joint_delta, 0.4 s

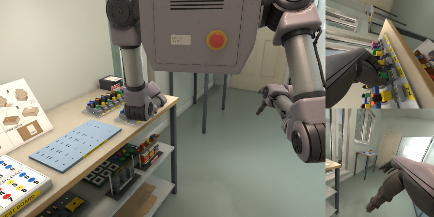R joints -46 11 139 17 -26 17, 318 -238 211, 45 38 -81, 89 -17 42, 96, tips 15 -12 123, 26 105 124, 5 106 125, -16 106 122, -40 102 103. L joints 0 0 77 -46 -37 13, 505 364 54, 11 59 -80, -99 6 -10, 6, tips 15 -26 127, 21 -53 124, 5 -41 111, -11 -40 66, -27 -37 59. Torso joints 641. Base. Camera -699 -71 655, 87 23 -44, 24 -97 -3

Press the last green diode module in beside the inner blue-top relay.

R499501502498499502500i500500500r500500500 L504499507518486481501t500501500i500501500m500500501r500500500l500500500 B500500500
